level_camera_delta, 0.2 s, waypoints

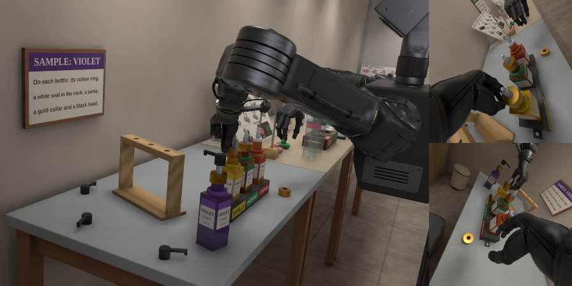R 255 278 1300, 0 100 0, -77 0 -64, 37, tips 13 15 104, 20 64 105, 5 64 105, -9 34 56, -18 33 50. L 57 276 1066, 0 100 1, 9 1 -100, 5, tips 8 -34 102, 20 -54 106, 5 -50 105, -8 -34 52, -18 -34 46. Base. Camera 1249, 2 24 97, 100 -9 0

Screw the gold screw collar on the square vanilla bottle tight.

R501500500500499500501t500500500i500501499r500500500l500499500 L502500498499500500527t504519503i500490499m500486501r500500503l500500501 B500500500
